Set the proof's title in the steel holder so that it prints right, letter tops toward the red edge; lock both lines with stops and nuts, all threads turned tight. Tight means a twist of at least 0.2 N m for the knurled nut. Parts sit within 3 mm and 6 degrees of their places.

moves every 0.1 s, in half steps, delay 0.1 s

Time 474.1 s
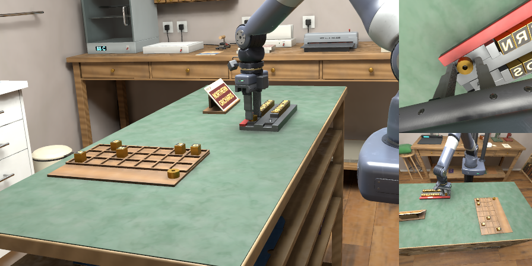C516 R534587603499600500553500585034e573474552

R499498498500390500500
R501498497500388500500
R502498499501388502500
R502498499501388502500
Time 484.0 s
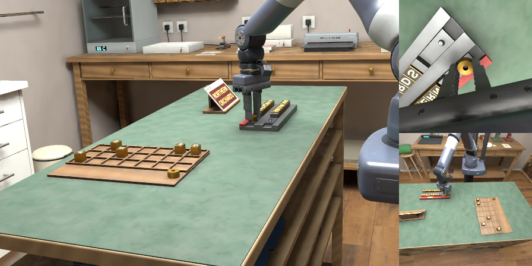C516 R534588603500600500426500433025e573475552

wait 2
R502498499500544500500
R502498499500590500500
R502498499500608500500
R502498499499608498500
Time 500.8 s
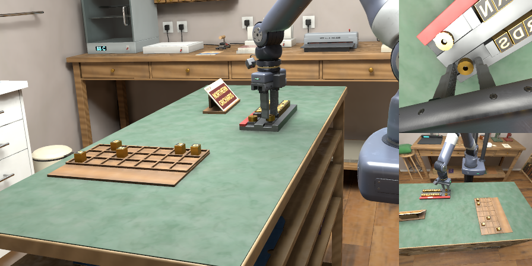C516 R546586599500600500560500580033e580469549

R502498499500392500500
R502498499498390501500
R500500500498388501500
R500500500500390500500
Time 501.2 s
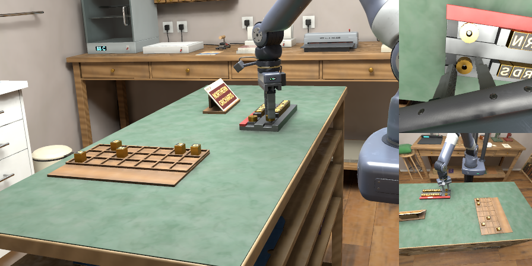C516 R546586599500600500484500599033e580469549

R502500499501388502500
R502498499501390502500
R502498499500392500500
R499498498500390500500
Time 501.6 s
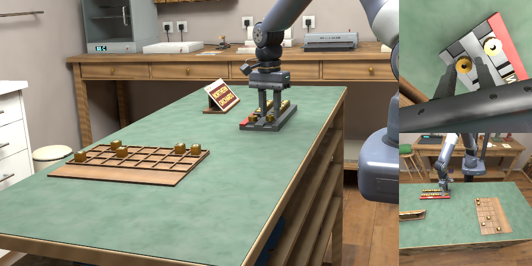C516 R546586599500600501416500555033e580469549

R501500497498388501500
R502500499498388501500
R502498499500390500500
R500498500500388500500
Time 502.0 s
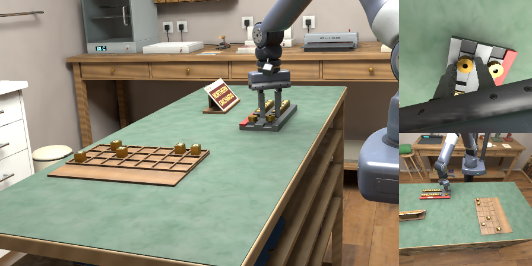C516 R546586599500600500403500474033e580469550

R500498500500390500500
R502500499500390500500
R502500499499390503500
R502498499498390501500
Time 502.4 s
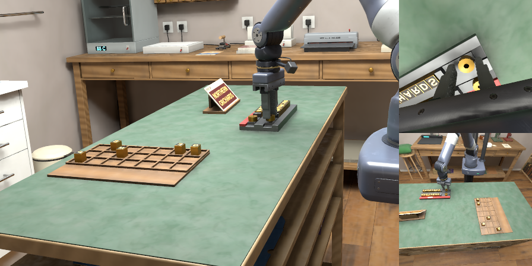C516 R546586599500600500453500412033e580469549

R502498499500388500500
R499500498501388502500
R501500497501390502500
R502498499500390500500
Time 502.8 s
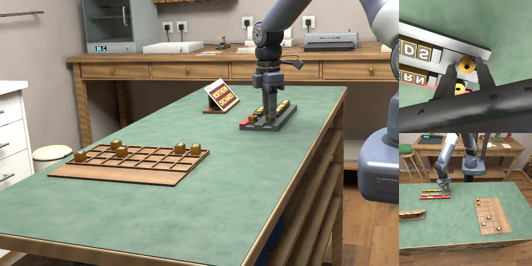C516 R546586599500600500535500406033e580469550

R502498499500390500500
R500500500500390500500
R502500499500390500500
R502498499500388500500
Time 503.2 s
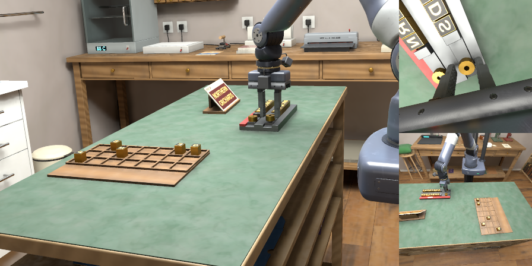C516 R546586599500600500596500471033e580469549

R502498499498388501500
R499498498499406503500
R500500500501450502500
R502498499
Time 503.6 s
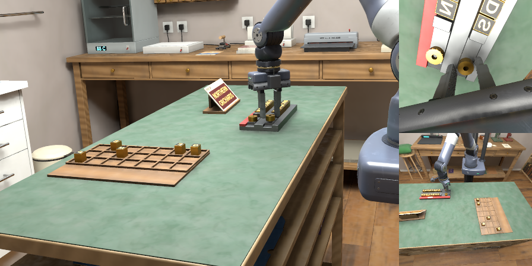C516 R546586599500600500595500533033e580469550

hold
R501498497500500500467
hold
hold
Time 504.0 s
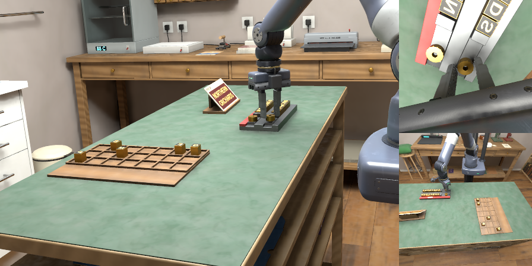C516 R546586599500600500594500535028e580469549

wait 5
R503500501
hold
hold
R503500501500548500500
R503500501500594500500
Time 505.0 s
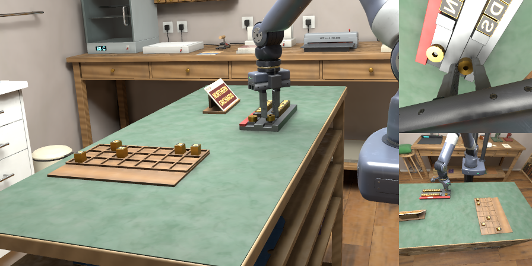C516 R546586599500600500594500535025e580469549

R503500501500610500500
R503500501500610500500
R503500501501610497500
R501500502501614497500
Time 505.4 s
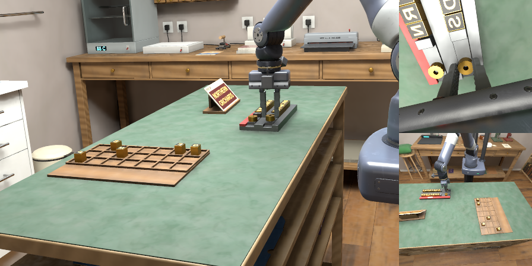C516 R546586599499600500593500463025e580469549

R501500502500614500500
R499500503500612500500
R499500503499614498500
R499500504499612498500
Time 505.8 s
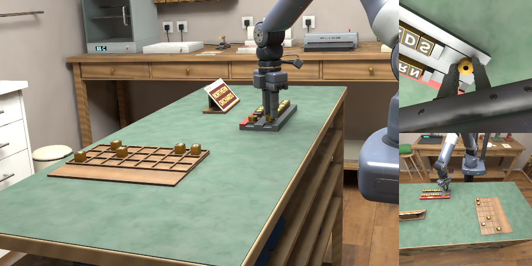C516 R546586599500600500534500406025e580469549

R499500504502610499500
R499500504502614499500
R498500507502614499500
R498500507502612499500
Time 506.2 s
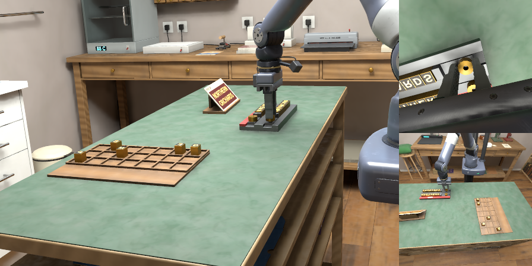C516 R546586598500600499453499412025e580469549

R498500507504612499500
R501500508504612499500
R501500508504612499500
R501500508504614499500
